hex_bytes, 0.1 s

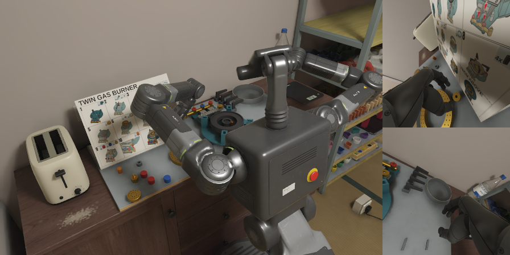R 368 681 1229, 0 100 0, -22 0 98, 33, tips 15 23 124, 24 71 126, 7 71 125, -10 40 66, -21 40 59. L -116 765 1029, 0 100 0, 87 0 49, 37, tips 15 -20 124, 24 -72 125, 6 -72 125, -10 -40 66, -21 -39 59. Base. Camera 847, -3 59 81, 100 5 0

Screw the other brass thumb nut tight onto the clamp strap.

7FD8037FC7FA8177F7A7F800800800800800800800800800800800800800800800804801812800800800998800800800800800800800800800800800800800800800800800800
